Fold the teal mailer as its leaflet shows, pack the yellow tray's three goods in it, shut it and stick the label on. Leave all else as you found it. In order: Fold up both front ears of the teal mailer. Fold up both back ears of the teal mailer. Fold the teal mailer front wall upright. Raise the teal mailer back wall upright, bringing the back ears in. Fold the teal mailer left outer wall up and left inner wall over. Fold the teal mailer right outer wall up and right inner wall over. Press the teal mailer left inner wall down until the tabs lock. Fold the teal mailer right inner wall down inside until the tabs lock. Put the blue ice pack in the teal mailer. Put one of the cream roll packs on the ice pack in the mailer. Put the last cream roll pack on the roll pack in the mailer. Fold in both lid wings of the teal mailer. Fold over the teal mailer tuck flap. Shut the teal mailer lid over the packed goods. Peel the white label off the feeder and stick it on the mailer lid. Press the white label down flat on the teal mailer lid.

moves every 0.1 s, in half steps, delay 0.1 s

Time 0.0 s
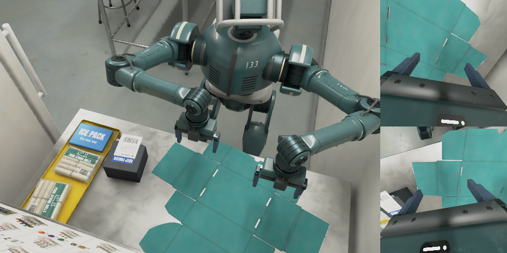C553 R503718390500600500595500467110e443674433 L561717350500600499595500468110e626675386

hold
R500496500 L500496500
R500486500e500486500 L500486500e500486500
R500472500e500470500 L500472500e500470500
R500460500e500460500 L500458500e500460500
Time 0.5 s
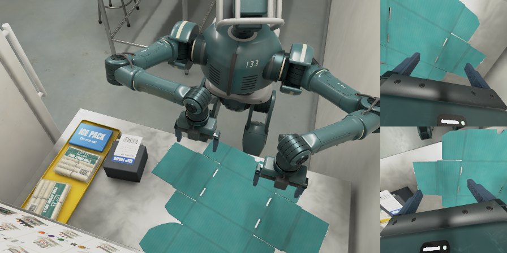C553 R503715390500600500595500467110e443671433 L561714350500600499595500468110e626672386

R500450500e502456501 L500450500e497456500
R500454500e503460500 L500454500e497460500
R500464500e500464500 L500464500e500464500
R500464500e500462500 L500464500e500464500
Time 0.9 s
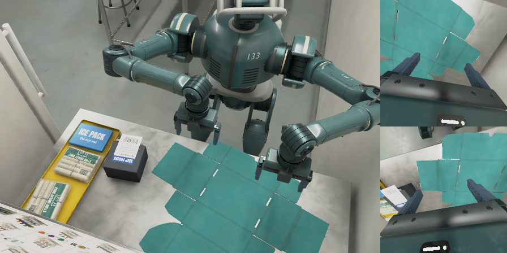C553 R503705390500600500595500467110e443662433 L561704350499600499595500468110e625663386

R500464500e500464500 L500466500e500464500
R500464500e500464500 L500464500e500464500
R500462500e500464500 L500462500e500462500
R500462500e500462500 L500462500e500462500
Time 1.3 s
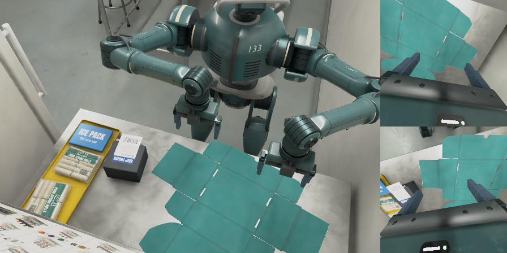C553 R503697390500600500595500467110e443654433 L561696350499600499595500468110e625655386

R500464500e500464500 L500464500e500464500
R500466500e500466500 L500466500e500466500
R500468500e500466500 L500470500e501466498
R500468500e498464499 L500468500e501464498
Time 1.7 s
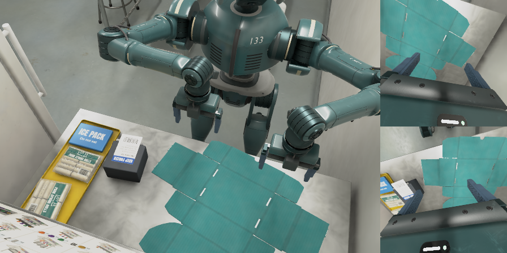C553 R503689390500600500595500467110e443646433 L561688350500600499595500468110e625647386

R500474500e498466499 L500474500e503466500
R500488500 L500486500e504482501
L500498500e500496500
hold
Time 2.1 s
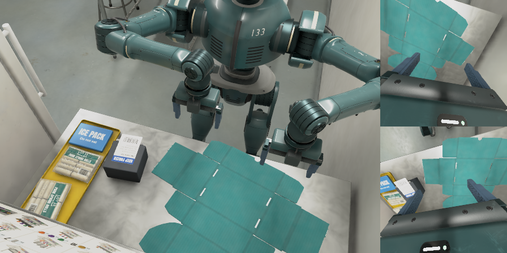C553 R503686390500600500594500467110e443641433 L561685350500600499595500468110e626642386

hold
hold
hold
B497497503
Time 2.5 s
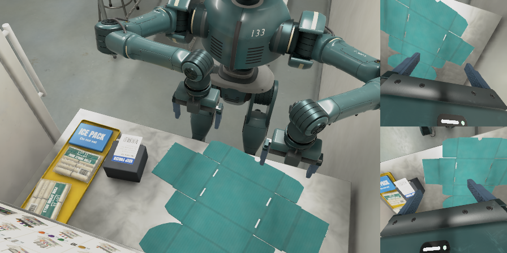C553 R503686390500600500595500467110e443641433 L561685350500600499595500468110e626642386

B491491510
B483483519
B476475527
B471470532
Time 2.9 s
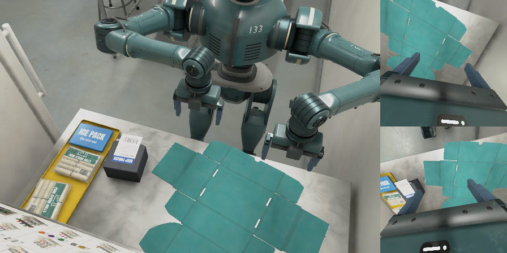C553 R504686396500600501596500472110e441641436 L563685359500600499596500473110e626642399

B469469533
B471470532
B474473529
B480479523
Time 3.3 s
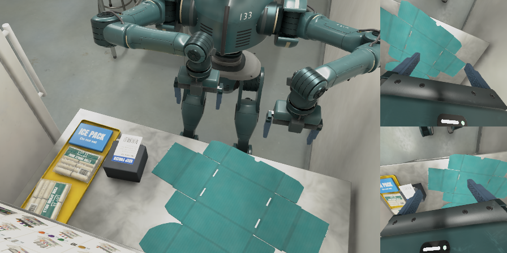C553 R504686409500600500598500482110e438641442 L567684378500600499598500482110e626642423

B487487515
B495495506
hold
hold
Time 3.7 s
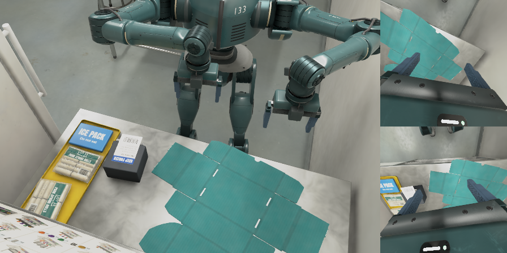C553 R504686412500600500599500485110e437641444 L568685383500600499599500485110e625642430

hold
hold
hold
hold
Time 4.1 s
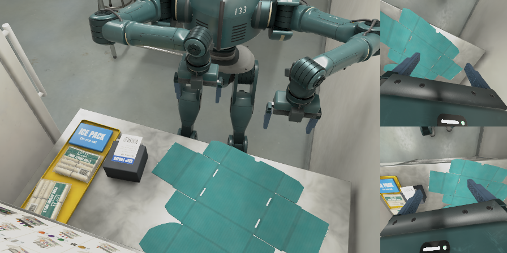C553 R504686412500600500599500484110e437641444 L568685382500600499599500485110e625642429

R500500500500542500500 L500500500500462500500
R500500500500586500500 L500500500500424500500
R500500500500602500500 L500500500500410500500
R500498500500600500500 L500500500500410500500
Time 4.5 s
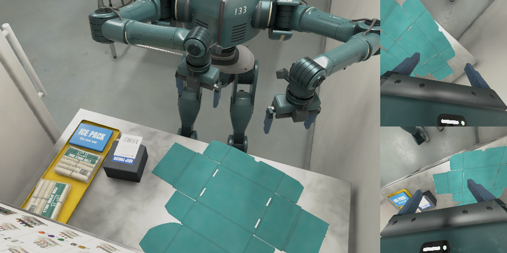C553 R504686412500600500578500438110e437640445 L568685382500600499595500530110e625642430

R500500500500600500500e501476508 L500500500500410500500e499486504
R500500500500602500500 L500500500500410500500
R500500500500602500500 L500498500500410500500
R500500500500602500500 L500500500500410500500
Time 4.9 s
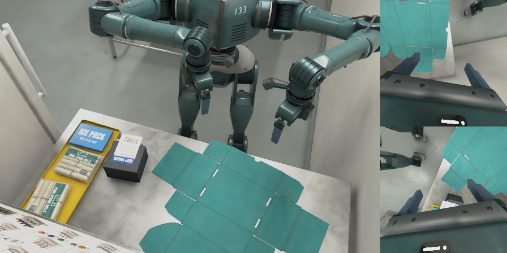C553 R504686412500600501514501401110e437635446 L568684382500600499555501583110e625640430

R500500500500602500500 L500500500500410500500e499490504
R500500500500600500500e505476511 L502504497500414500460
R500500500500602500500 L519524480500430500460
R500498500500602500500 L536548459500450500460
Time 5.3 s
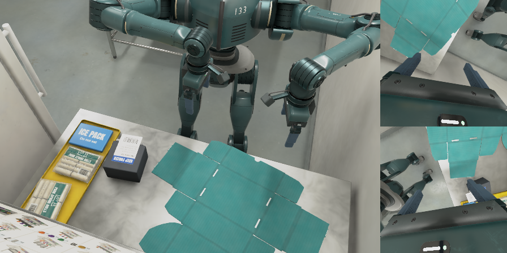C553 R504686412500600501440501420110e438630448 L569687381500600499496501600097e625639431

R501500498500600500500 L546558449500462500460
R501506498500596500460 L546558449500464500460
R501532498499574502460e508490503 L545556451500464500460
R505562496500552500460e510504493 L543558450500462500460
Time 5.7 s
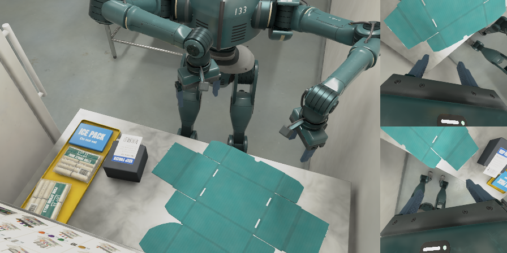C553 R504689412500600500403500475096e440627450 L579699369500600500467500595061e625645429

R506574495500540500460 L542558451498464499460
R506578495500538500460 L541562453498464499460
R506578495498536499460 L539566456500462500460
R505576493498536499460 L536568459500462500466
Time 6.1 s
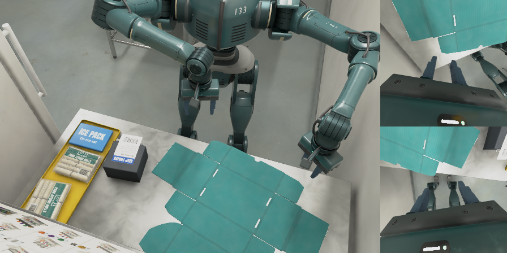C553 R505706411500600500400500505060e442632446 L588713359500600500442500582025e623652426

R505576493500538500460 L528574468498464499500e483530486
R505578496500538500460 L521582478498464499500e483532486
R502578497500538500460 L511586488500462500500
R501574498500536500467 L502580497500466500500
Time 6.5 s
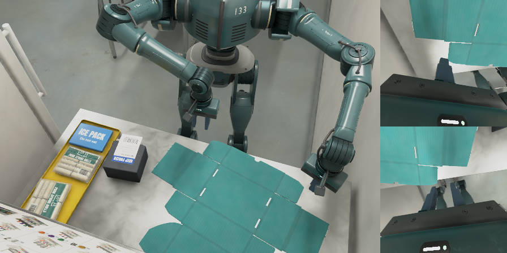C553 R506723410500600501406500533024e445638442 L593730354500600500421500562000e619660422

R501574498498536499500 L500548500500478500500
R500572500498534499500 L500516500
R500544500500522500500
R500514500
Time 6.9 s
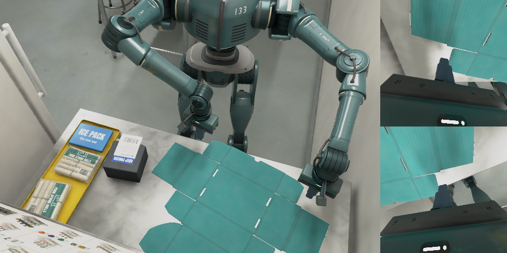C553 R506737410500600500416500554000e448644438 L593737354500600500416500554000e618663422

hold
hold
hold
R507540500 L498536503
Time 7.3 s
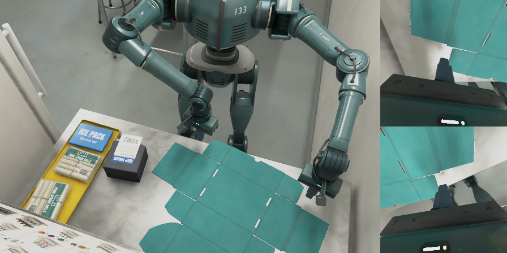C553 R506737410500600500416500554000e448644438 L593737354500600500416500554000e618663422

R513576499 L497566505
R510564500 L498558503
R503532500 L500532500
R502518501 L499518502
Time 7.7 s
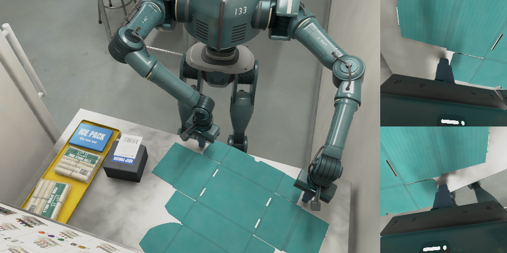C553 R508749410500600500416500554000e451652436 L593748354500600500416500554000e616668421

R500516500 L499516502
R500510500
hold
hold
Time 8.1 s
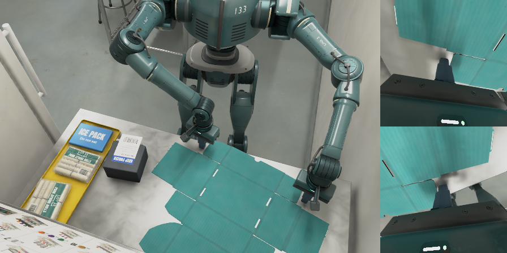C553 R508750410500600500416500554000e452653435 L593748354500600499416500554000e616669421

R506504495 L492508504
R513502489 L486504510
R515502489 L483502510
R510502493 L488502506
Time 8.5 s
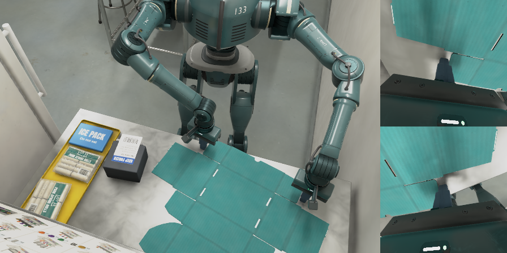C553 R510750409500600501416499554000e453653435 L591748355500600499416501554000e617668421

R506496495 L492496504
R506490495 L493490503
R508480496 L492482504
R510476497497500498500 L491478506
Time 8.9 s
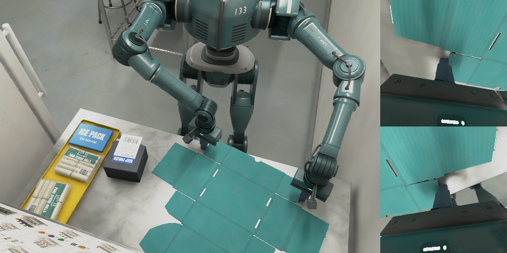C553 R510749409499600501416499554000e453652435 L591746355501600499416501554000e617667421

R512474494491500489500 L487476508507500510500
R514472490486500478500e469478512 L484476508515500520500
R518470486483500473500 L479474512517502527500
R522470483481500472500 L474474516518502530500
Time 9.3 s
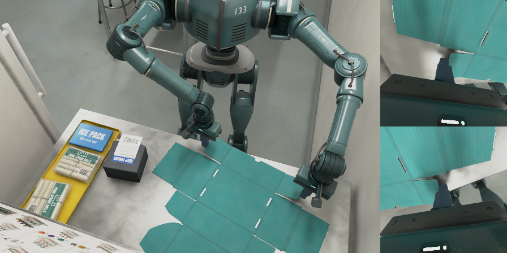C553 R511743408510599493417513554000e448648437 L589740356489599506416488553000e618666422

R528472481482500470500 L469478520521502529500
R533474477482500470500 L463480521519502528500
R537478475487500481500 L462484522513500519500
R533478482 L472478519
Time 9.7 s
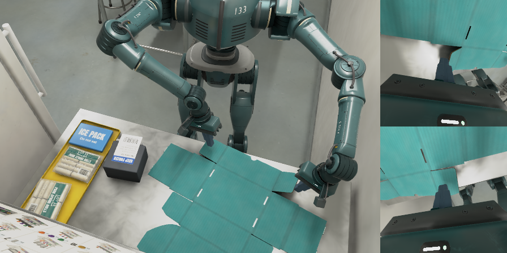C553 R517738404528594482421533551000e443647439 L583736360472594518421467551000e618668422

R532480483 L471480521
R527486483 L472488519
R517494490 L483494510
R505498496
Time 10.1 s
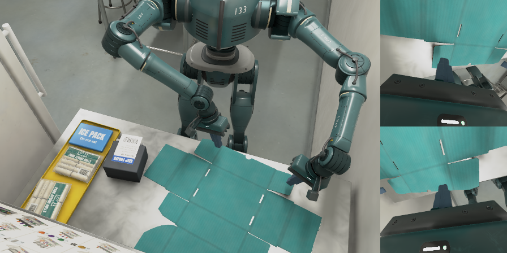C553 R523735400528594481421534551000e447647438 L577733364471594518421466551000e620666423

hold
hold
hold
hold
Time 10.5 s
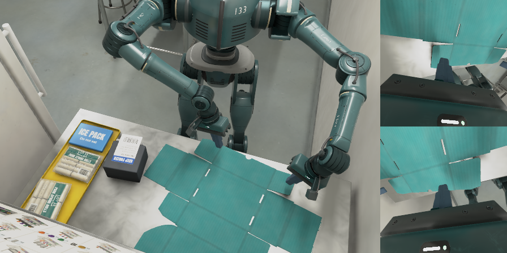C553 R523735400528594481421534551000e447647438 L577733364471594518421466551000e620666423

R466500513504498505500 L534510483495498489500
R435502525506496509500 L562524468488494479500
R422502530507496510500 L546552476485492477500
R424506532508496513500e458486524 L517572493486494478500e497510498
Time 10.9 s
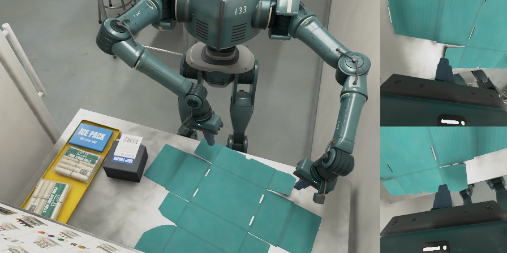C553 R512735405524596485418528550000e439646441 L586738360482598511416479549000e620667423

R429522528508496513500e467494518 L503554500492496487500
R442538523506496512500e479508509
R466560513508496513500e504524491 L500500500498500499500
R490568503506496512500e529534476
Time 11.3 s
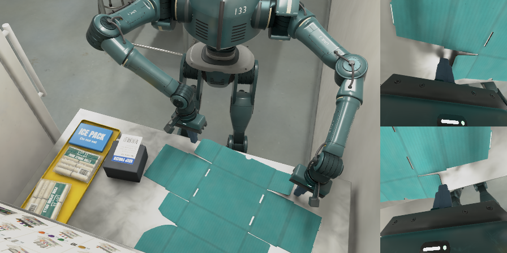C553 R500743410515598491415518549000e435647443 L586745360488599507414486549000e619667422

R500546500504498508500
R500514500
R500500500500500500500
L500500500
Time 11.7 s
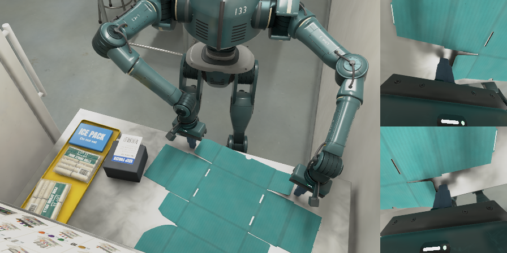C553 R500749410512599493414514548000e438650441 L586745359488599506414486549000e619667422

R501500498 L500502500
R507504497 L491502506
R513506495 L485500511
R513504495 L486500510
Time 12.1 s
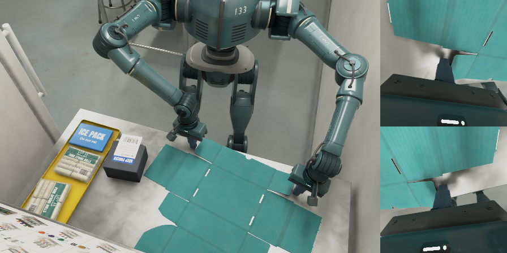C553 R501749409512599493414514548000e440651440 L585745361488599507414486549000e619667422

R511502495 L489500505
R507500497 L493500503
hold
hold
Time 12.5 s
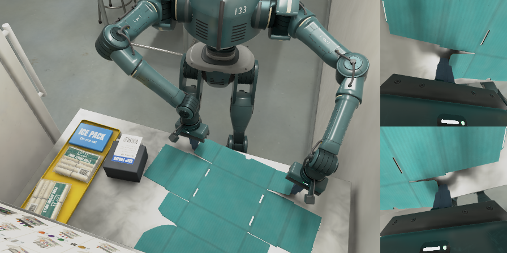C553 R502750409511599493414513549000e441652439 L584745361488599506414487549000e620667423

R508488496498500496500 L492496504504500505500
R509478494496500492500 L488490506506500509500
R513474492494500488500 L487486508507500510500
R516472492492500487500 L484484508506502512500
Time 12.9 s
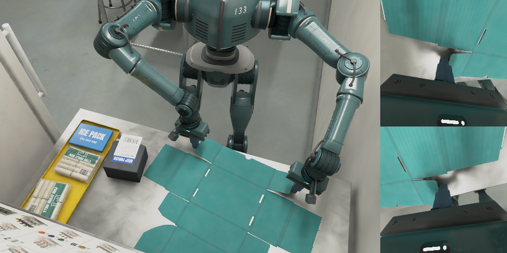C553 R503746408515598491414518548000e439650441 L583743362484598509414482548000e620667423

R520472490492500484500 L481482509508502513500
R524472487492500484500 L477480511508500513500
R526474484492500484500 L475482514510500514500
R529474484492500487500 L474480516510500514500
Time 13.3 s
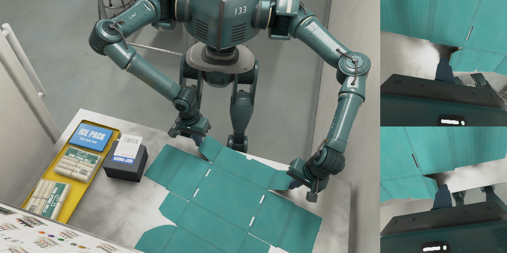C553 R507740406526595485417530547000e435649443 L579738364475596514417471547000e621666423

R528478485494500491500 L474478516506500509500
R529480484 L472478515502500504500
R528482485 L472482515
R525484486 L476486513
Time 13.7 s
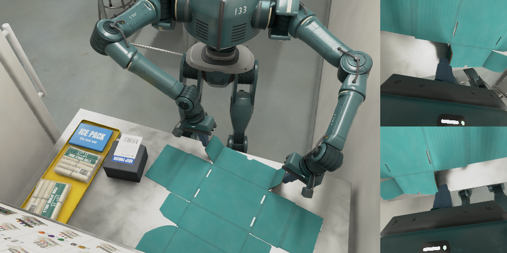C553 R513736402529594483418534546000e438648441 L573734367471594517418466546000e621665423

R516490492 L487490508
L495496504
hold
hold
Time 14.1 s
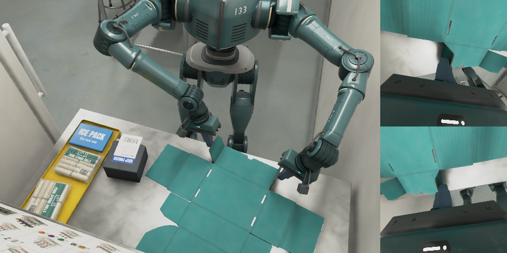C553 R515735401529594483418534546000e439648441 L571733368471594517418466546000e622664424

R505500503500498500500 L506500509500498500500
R510502510500496500500 L512500518500496500500
R508500520500494500500 L511498530500494500500
R500500527500492500500e494490505 L507498539500494500500
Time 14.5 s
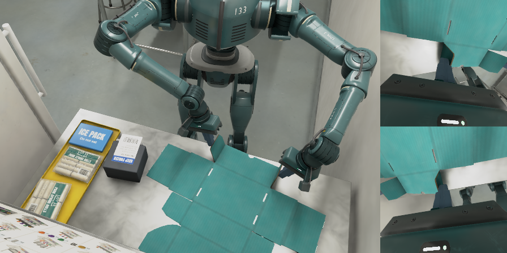C553 R517735403530594484417534544000e440648441 L573733372470594516417466544000e626663426

R496500529500492500500e493488507 L505498545500494500500
R497500532500494500500 L505498548502492501500
R498500533500492500500 L507500549502492501500
R497502532500492500500 L505500548500492500500e534490529
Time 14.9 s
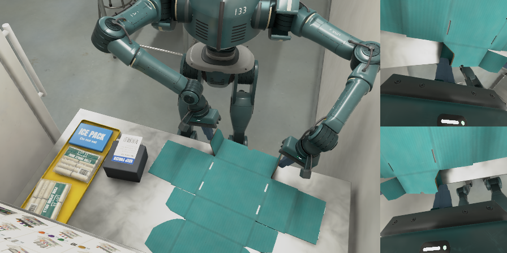C553 R516735410531594485415534539000e438646442 L574733382469594514415466539000e635662433

R498502530500492500500 L504500547500492500500e532488530
R497500528500492500500 L503498544500494500500
R498500523 L503500537500496500500
R499500519500496500500 L502498528500496500500
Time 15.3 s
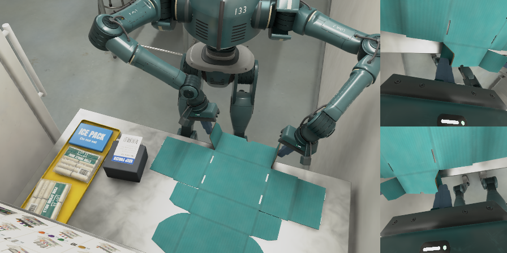C553 R515735416531594487413534535000e436645443 L575733391469594512413466535000e641661438

R499502512 L503500517502496501500
L501500506
R500500500
hold
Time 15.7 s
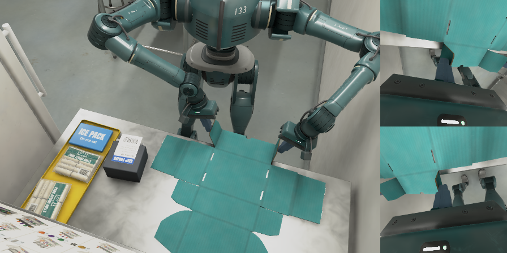C553 R515735418532594487412534534000e436645444 L575733394468594512412466534000e642661440

R506500499
R524502490 L492502501
R544504482 L480504503
R551508480500498497500 L469508510500500503500
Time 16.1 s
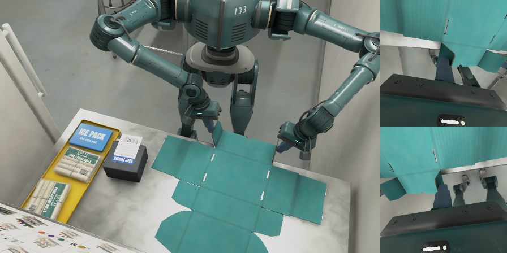C553 R520735416532594487412534534000e440646441 L573733394468594512412466534000e641661439

R547514482497498493500 L461512514501500506500
R542520483496500488500 L457520516505500511500
R540526485494500481500e515528489 L458526517507500517500
R535532486492500480500e509532491 L465532514508500520500
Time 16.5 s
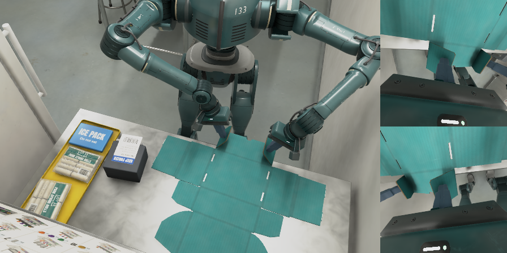C553 R530739412540590485416543532000e445651438 L564737397461591515415458533000e639664437

R528536488493500485500 L472534512507500517500
R520534492497500490500 L480532508505500511500
R512528494498500496500 L487528505
R505516496 L493516503
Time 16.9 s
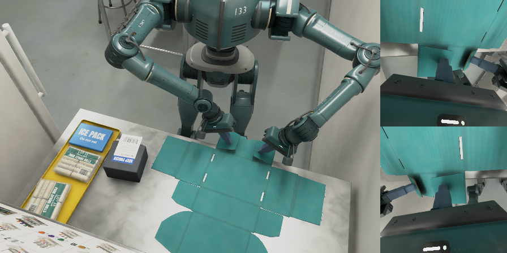C553 R534746410547587482419550531000e447658436 L560744399453586518419450531000e638669435

hold
R500500500
hold
hold
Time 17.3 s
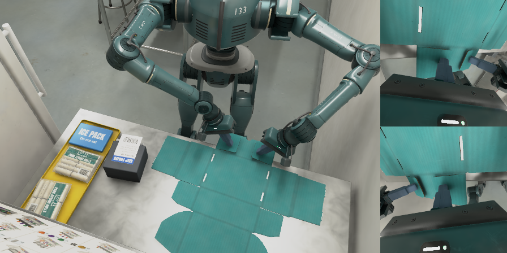C553 R535747410547587482419550531000e447659436 L559745399453587518419450531000e638669435

R484466506505500513500 L524466490495500487500
R467430511510502524500e501464506 L547432479489500475500e510446510
R458412517511500530500e498418516 L553412477486500471500
R448412517511500530500 L549412476489500470500
